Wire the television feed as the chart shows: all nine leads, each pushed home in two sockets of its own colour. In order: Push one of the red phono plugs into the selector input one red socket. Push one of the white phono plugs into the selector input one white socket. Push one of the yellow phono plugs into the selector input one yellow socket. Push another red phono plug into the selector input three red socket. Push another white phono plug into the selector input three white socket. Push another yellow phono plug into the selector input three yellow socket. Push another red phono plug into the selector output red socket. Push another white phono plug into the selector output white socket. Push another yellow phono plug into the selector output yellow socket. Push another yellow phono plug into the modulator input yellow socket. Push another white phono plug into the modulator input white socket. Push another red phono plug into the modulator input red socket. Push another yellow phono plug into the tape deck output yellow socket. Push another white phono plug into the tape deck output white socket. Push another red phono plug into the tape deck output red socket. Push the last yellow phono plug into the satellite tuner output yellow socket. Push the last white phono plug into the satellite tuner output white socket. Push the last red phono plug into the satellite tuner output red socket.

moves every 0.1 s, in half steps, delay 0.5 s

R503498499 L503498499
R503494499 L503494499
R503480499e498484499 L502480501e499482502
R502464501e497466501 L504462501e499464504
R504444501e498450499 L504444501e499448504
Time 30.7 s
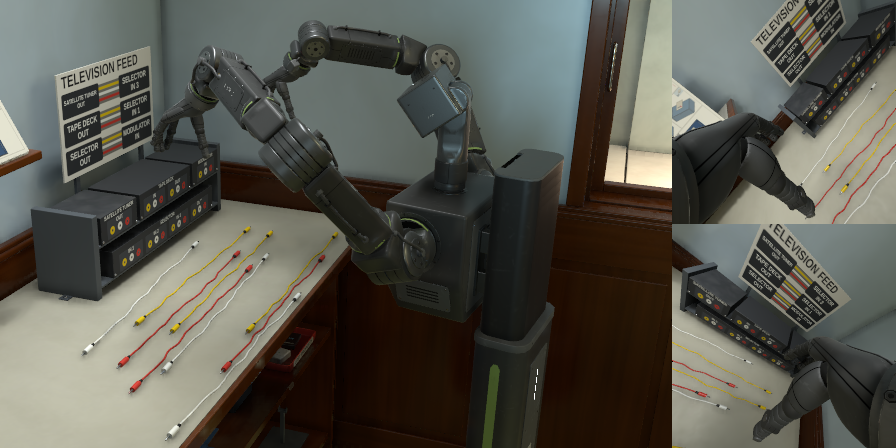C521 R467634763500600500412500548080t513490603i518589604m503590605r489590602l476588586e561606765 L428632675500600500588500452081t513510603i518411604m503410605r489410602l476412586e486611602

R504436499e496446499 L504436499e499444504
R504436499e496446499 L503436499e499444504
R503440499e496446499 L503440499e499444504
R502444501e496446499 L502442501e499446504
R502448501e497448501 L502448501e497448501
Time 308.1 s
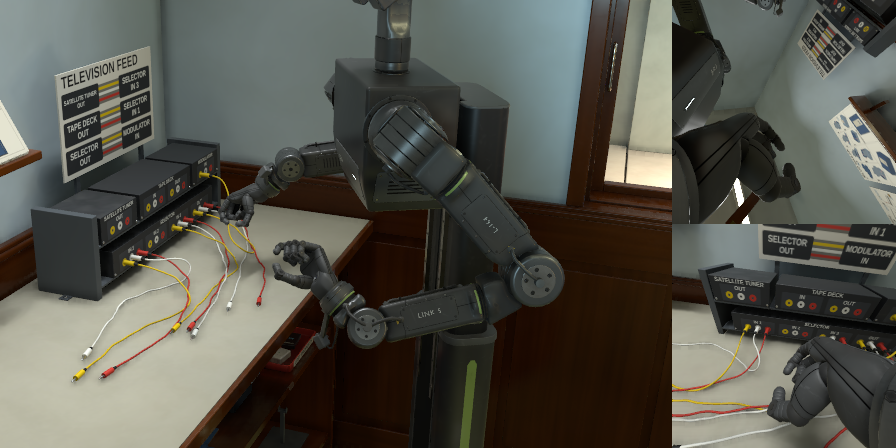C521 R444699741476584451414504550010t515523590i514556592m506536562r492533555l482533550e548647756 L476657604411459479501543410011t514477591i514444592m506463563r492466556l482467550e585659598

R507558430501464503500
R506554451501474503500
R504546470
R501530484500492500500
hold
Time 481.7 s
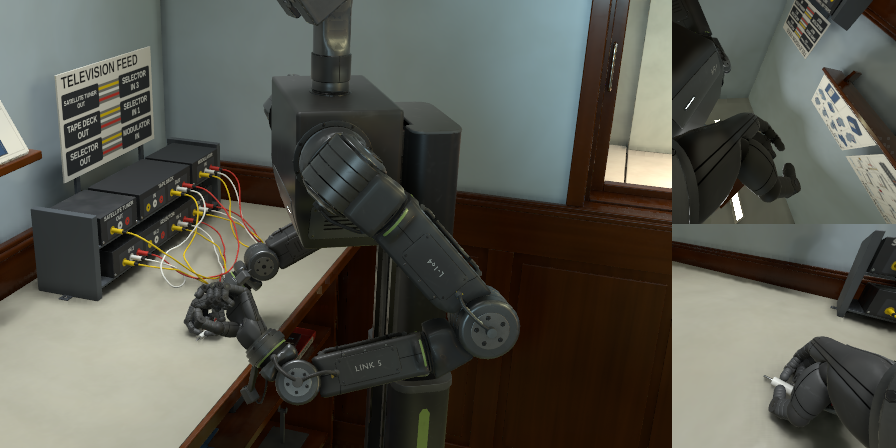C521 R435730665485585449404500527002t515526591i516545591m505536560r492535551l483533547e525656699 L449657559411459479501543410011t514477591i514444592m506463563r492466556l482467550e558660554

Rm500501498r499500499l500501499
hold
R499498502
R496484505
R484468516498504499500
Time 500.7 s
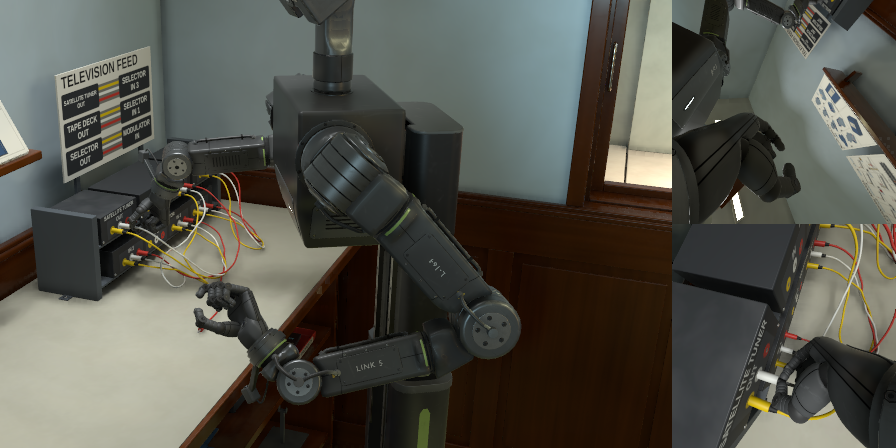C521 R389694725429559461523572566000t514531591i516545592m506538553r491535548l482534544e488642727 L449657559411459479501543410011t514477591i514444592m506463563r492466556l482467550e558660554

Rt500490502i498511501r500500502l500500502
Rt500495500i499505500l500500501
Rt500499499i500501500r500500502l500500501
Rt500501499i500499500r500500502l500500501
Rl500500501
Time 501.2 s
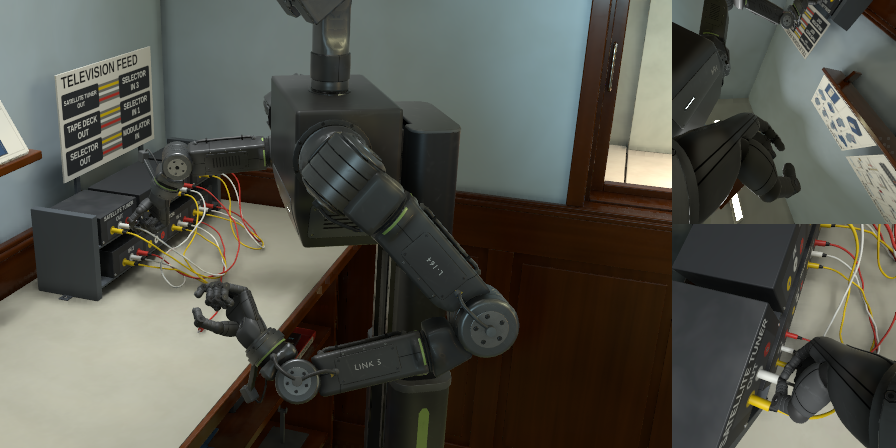C521 R388694724429559460522572566000t514531590i516547591m505537558r492534551l482533545e489642727 L449657559411459479501543410011t514477591i514444592m506463563r492466556l482467550e558659554

Rr500500502l501500501
Ri500499500l501500501
hold
Rl500500501
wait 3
R501498496
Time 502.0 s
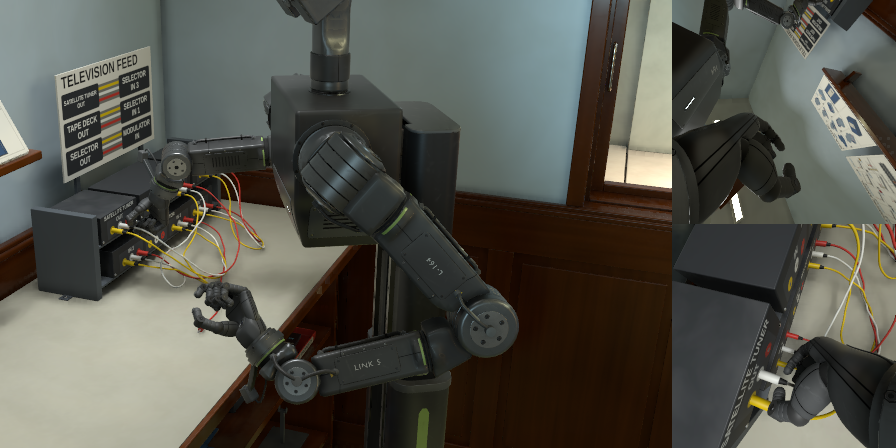C521 R388694725429559460522572566010t514523590i514556592m505537562r492534556l482533549e488642727 L448657559411459479501543410011t514477591i514444592m506463563r492466556l482467550e558659554

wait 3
R511488506
R523474512500498500500
R539454515503492499500
R552440513507486498500
R558438505513474498500
R558446492518464498500e555468506
R556464479520458496500e553480499
R554482465522456497500e551500486
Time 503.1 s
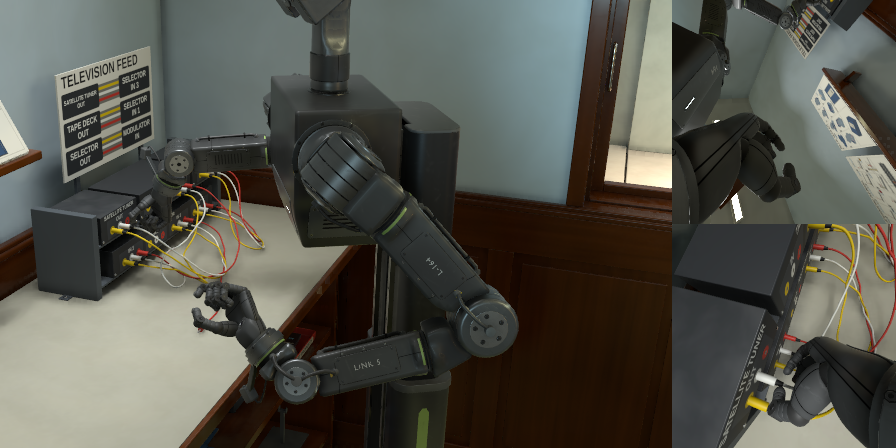C521 R390692726430559460522572566010t514523590i514556592m505537562r492534556l482533550e490642727 L448657559411459479501543410011t514477591i514444592m506463563r492466556l482467550e558659554

R553500457523454499500e551508479
R550510452523454501500e552518471
R548518451522454503500e551524467
R546522450522454503500e549532460
R544526450521454505500e550538453
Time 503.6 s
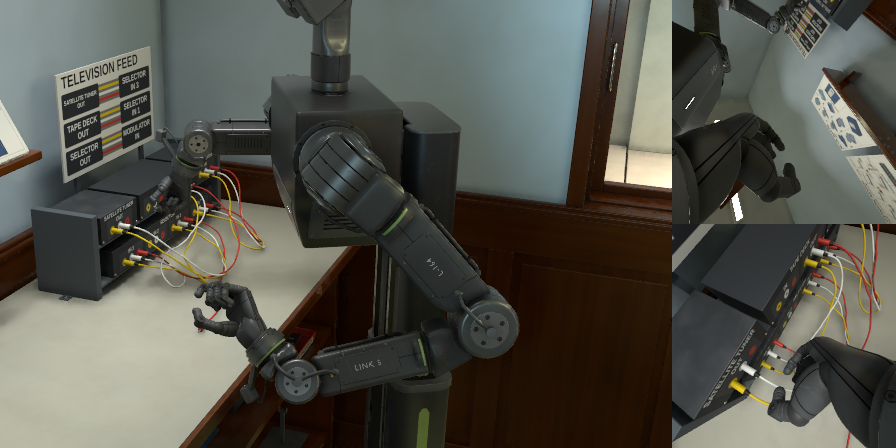C521 R402682725440564453508564576010t514523590i514556592m505537562r492534556l482533550e501637727 L449657559411459479501543410011t514477591i514444592m506463563r492466556l482467550e558660554

R543530447521454507500e549546443
R541532446521454507500e549548436
R539532448520456509500e548538438
R539534448520456511500e548530438
R539534448518454510500e548520445
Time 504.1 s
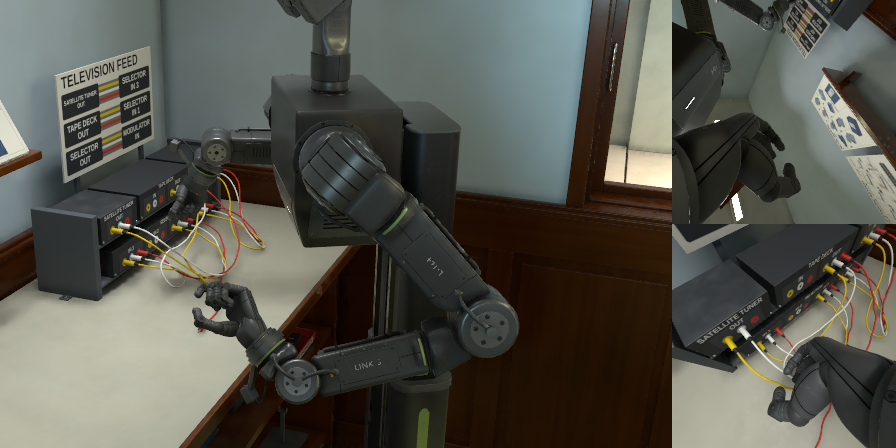C521 R413685716456572447481550584010t514523590i514556592m505537562r492534556l482533550e512641721 L449657559411459479501543410011t514477591i514444592m506463563r492466556l482467550e558659554

R541536448517454512500e547516442
R538538450516454514500e545508448
R538540451516456516500e543506447
R538542451516456516500e539496458
R537544453515456518500e535488472
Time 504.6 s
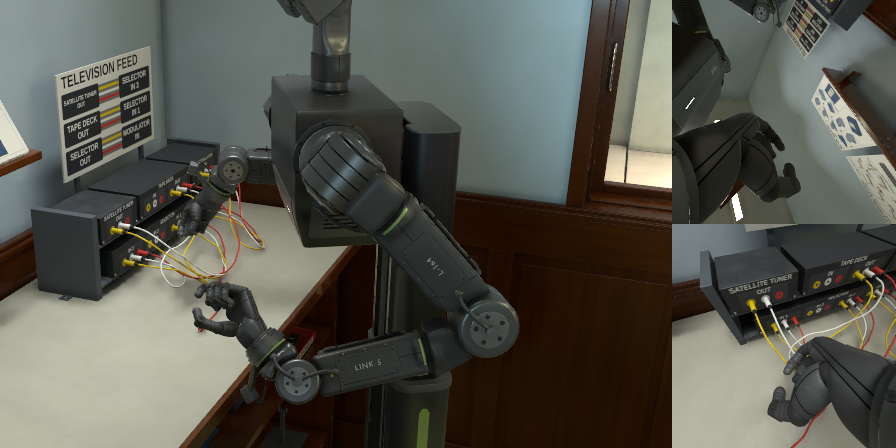C521 R422692705468578446452536580010t514523590i514556592m505537562r492534556l482533550e522649709 L449657559411459479501543410011t514477591i514444592m506463563r492466556l482467550e558659554

R536548455513454517500e528486480
R533550458513454519500
R530554462510454520500
R524558466508456520500
R522560472507460517500
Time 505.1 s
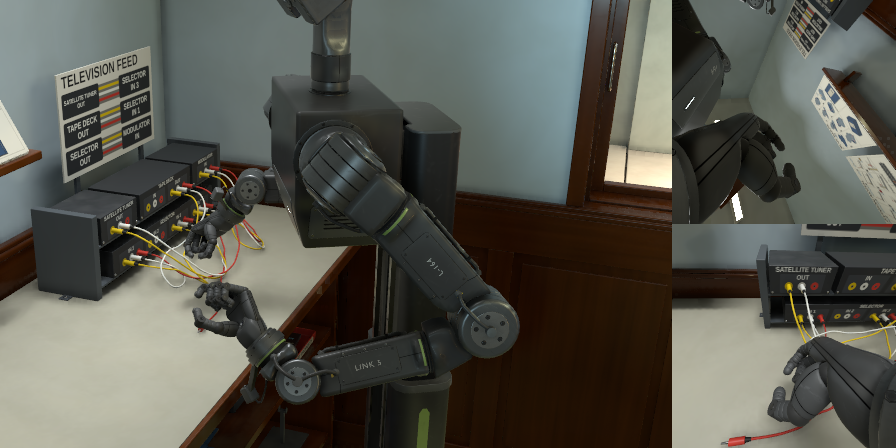C521 R430700695478582447426521563010t514523590i514556592m505537562r492534556l482533550e531651698 L449657559411459479501543410011t514477591i514444592m506463563r492466556l482467550e558660554

R517558480504472512500
R512550489504484508500
R506534496
hold
hold
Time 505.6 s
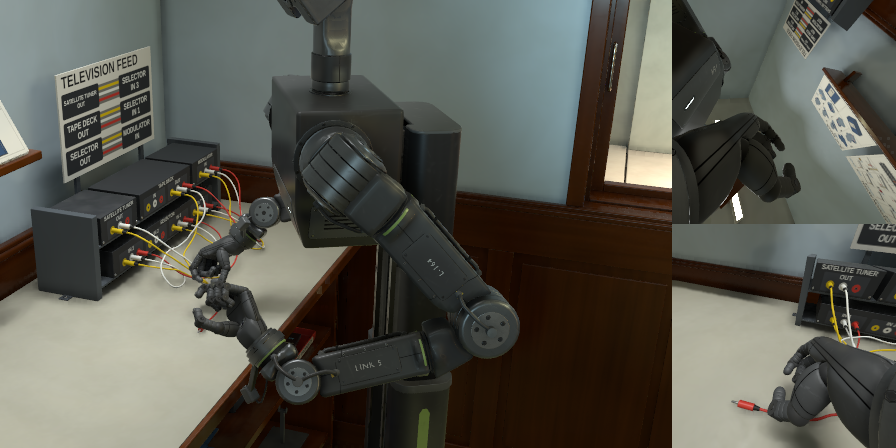C521 R436711686483584448407505537010t514523590i514556592m505537562r492534556l482533550e534646700 L449657559411459479501543410011t514477591i514444592m506463563r492466556l482467550e558660554

hold
hold
hold
hold
R498500499
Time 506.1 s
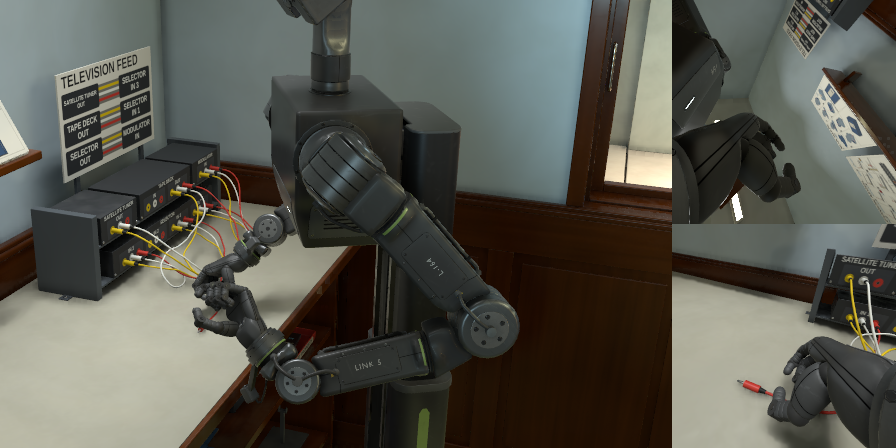C521 R438719685485584448404500528010t514523590i514556592m505537562r492534556l482533550e529642709 L449657559411459479501543410011t514477591i514444592m506463563r492466556l482467550e558660554

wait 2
R492508480
R487516464
R483526450
R484534448
R486540459500498500500
R492544474
R496538488
R497530495
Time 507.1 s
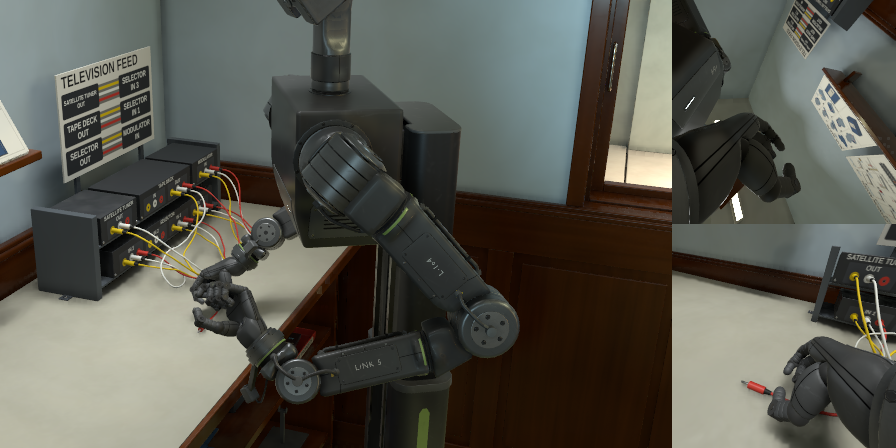C521 R437721681485584448404500528010t514523590i514556592m505537562r492534556l482533550e529645706 L449657559411459479501543410011t514477591i514444592m506463563r492466556l482467550e558660554

R499518497
hold
hold
hold
Rt500504500i501495500
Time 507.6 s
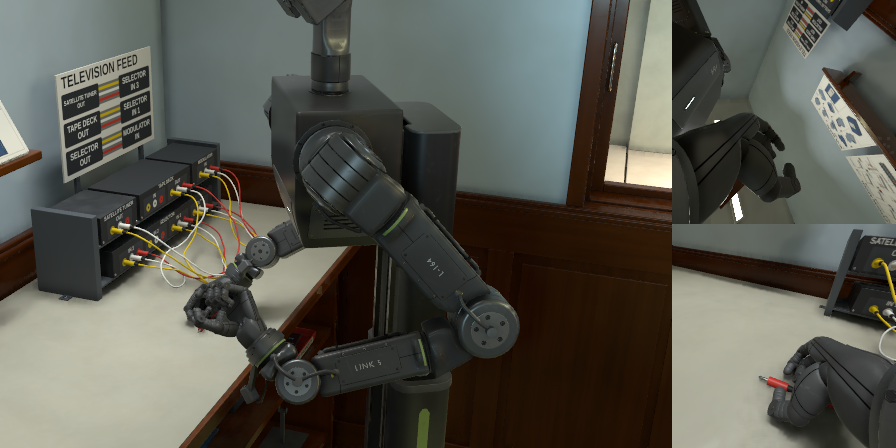C521 R435729675485584447404500527010t514523590i514556592m505537562r492534556l482533550e527654700 L449657559411459479501543410011t514477591i514444592m506463563r492466556l482467550e558660554

hold
hold
Ri500495500
Rt499502500
Ri500495500
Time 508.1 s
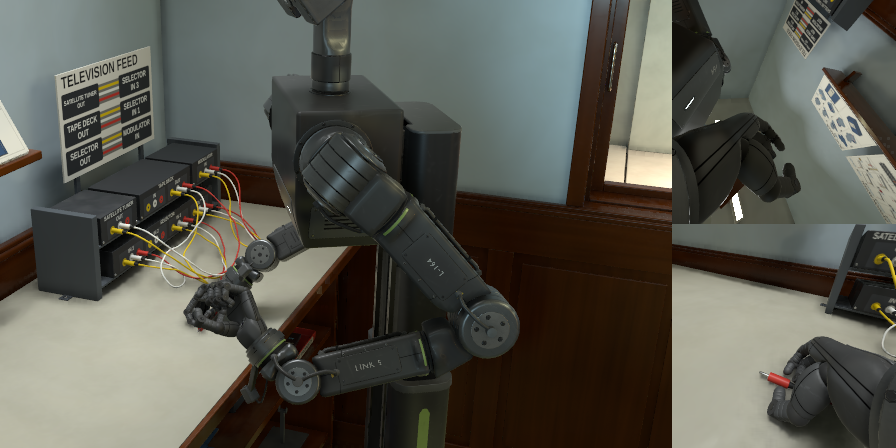C521 R435730675485584448404500527010t515523590i515556591m505537562r492534556l482533550e525654700 L449657559411459479501543410011t514477591i514444592m506463563r492466556l482467550e558660554

Rt499498500i500495500
Rt500501499i501498499r500500499
Rt500504499i501496498m500500498r500500497l500500498
Rm500500497
Rl501500498
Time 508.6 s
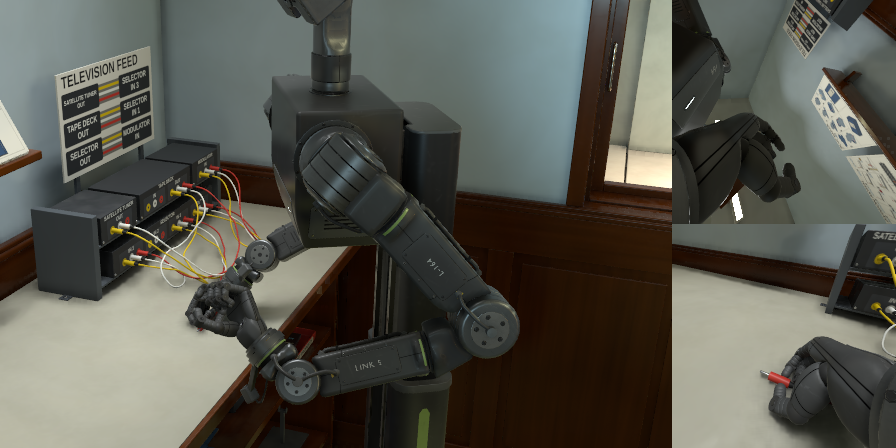C521 R435730675485584448404500527003t515527590i515549592m505537562r492534556l482533550e526654700 L449657559411459479501543410011t514477591i514444592m506463563r492466556l482467550e558660554

Rt500504499m500500497r500500498l501501498
Ri500496498r500500498
Rm500500497r500500498l500500498
Rr500500498l500500498
hold
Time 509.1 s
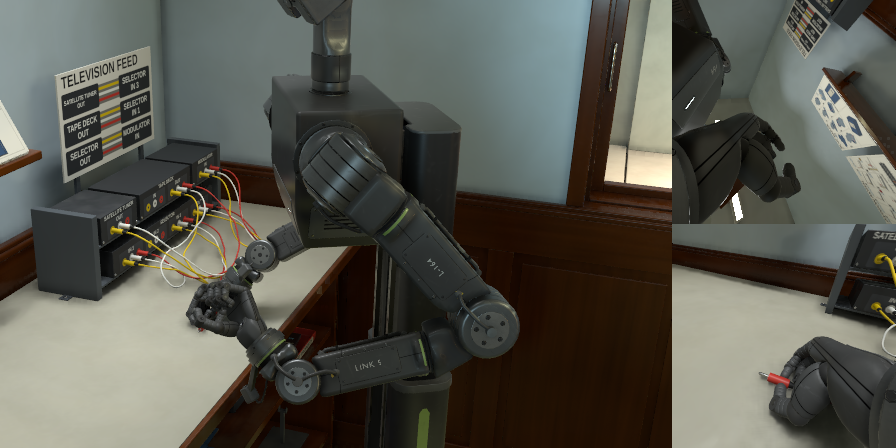C521 R435730675485584448404500527002t515527590i516547591m505537560r492534553l482533548e526654700 L449657559411459479501543410011t514477591i514444592m506463563r492466556l482467550e558660554

Rm500501498r500501498l500501498
R498494499
R498486499
R498478499i501497499r500501499
R500472500t500502499i500498499m500500501r500501500l500500501
R500462500501502498500r500500501
R497448501499504497500m500499502l500499502
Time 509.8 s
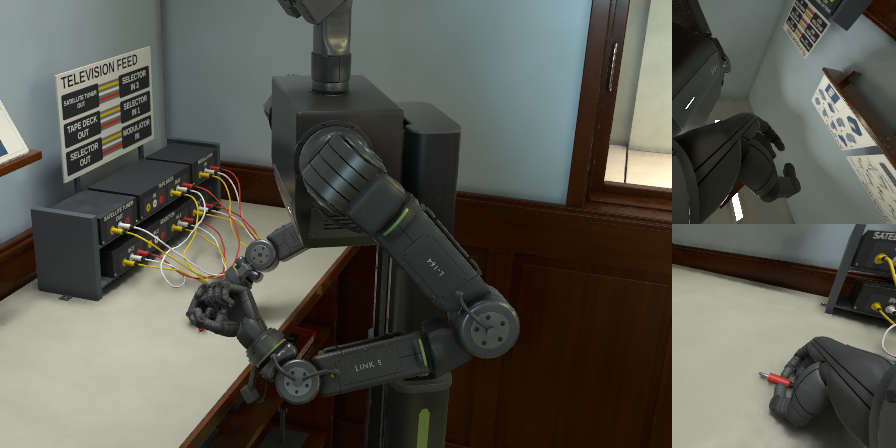C521 R435730675485584448404500527001t515528590i516547591m505537556r492534550l482534545e526654700 L449657559411459479501543410011t514477591i514444592m506463563r492466556l482467550e558660554

R494434506497514491500
R489424513495526484500
R487424521494536479500
R487428527493542477500
R482434534491544476500t501503499i501497499r500500501e496522467
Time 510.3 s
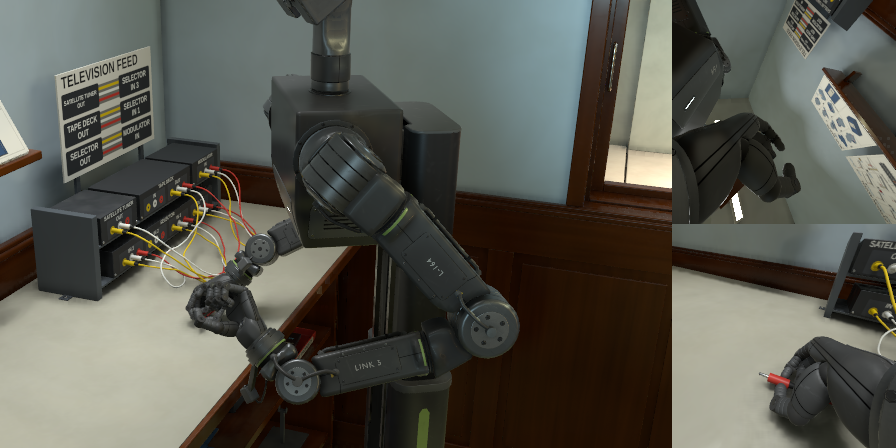C521 R435726675485584448404500527002t515527590i515547592m505538555r492535549l482535544e528653699 L449657559411459479501543410011t514477591i514444592m506463563r492466556l482467550e558660554

R480438540489544475500t501504499i501496499e482512509
R474444546489544477500i501496498r499500500l500500499e473506537
R473448550487544477500t501505498i501495497m500501499r500500499l500501499
R469452553484542478500m500501498r500501498
R469456555484542480500i500495498l500501499
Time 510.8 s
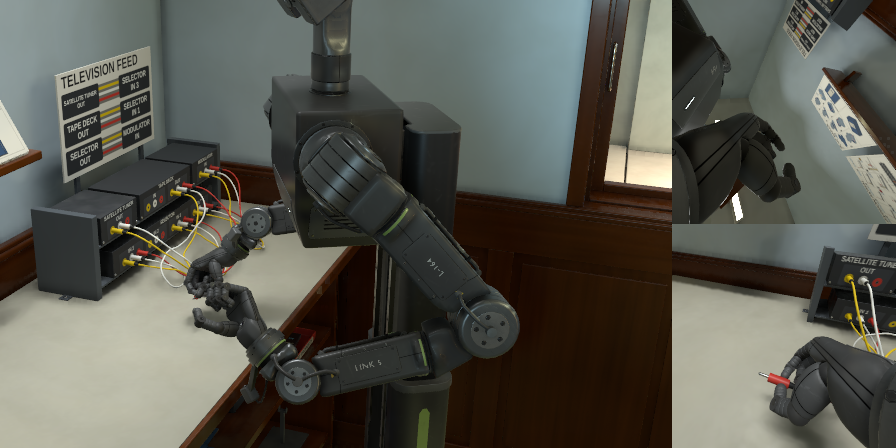C521 R433712678485584447410511543002t515527590i515547592m505537556r492535550l482534546e533656687 L449657559411459479501543410011t514477591i514444592m506463563r492466556l482467550e558660554

R468460557483542482500e450506547
R468464559483542482500e454486569
R469468561481542481500e454466586
R467470561480542483500e455456588
R466472562480542485500e457450585
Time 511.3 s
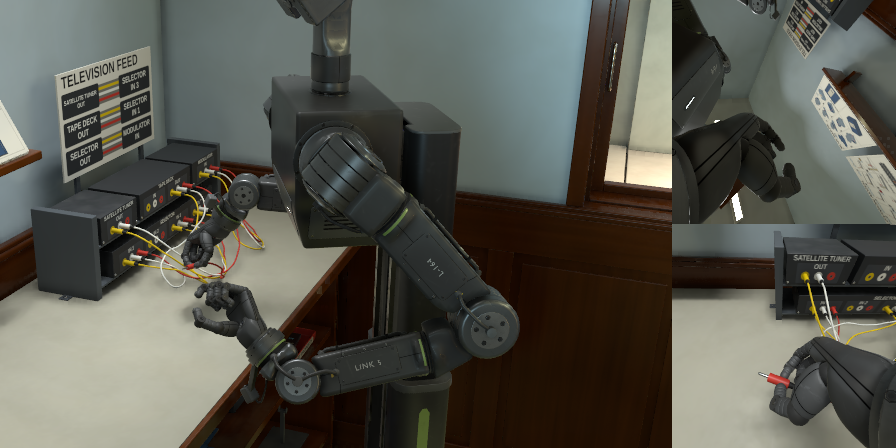C521 R428700687482581445431530566001t515528590i516546591m505537555r492535550l482534545e528659691 L449657559411459479501543410011t514477591i514444592m506463563r492466556l482467550e558660554

R466472562479542487500e459446579
R466472562477544488500e460444573
R465474560476544490500e461444565
R462476561475544492500e461452552
R462478561477542492500e461456546
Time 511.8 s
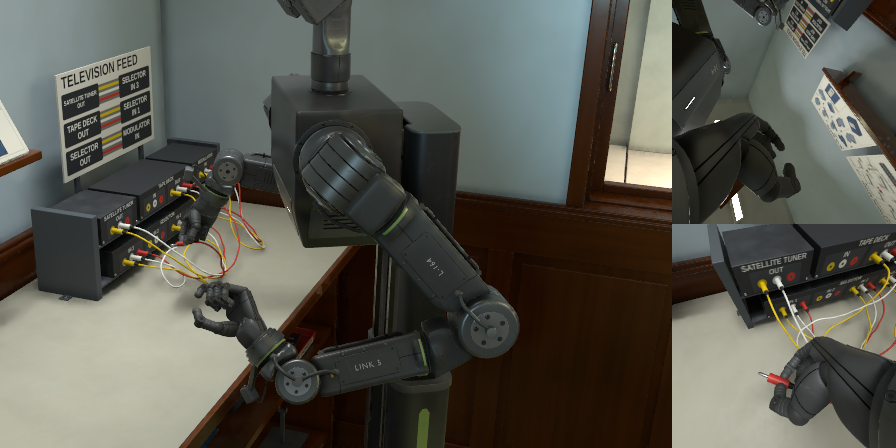C521 R422692700475576440458547578001t515528590i515546592m505538554r492536549l481535544e518656705 L449657559411459479501543410011t514477591i514444592m506463563r492466556l482467550e558659554

R461480559477542494500e461470533
R459484558476542496500e460472531
R454490554473544497500e459474526
R451496551475544498500e455484521
R446510541475544500500e452500511
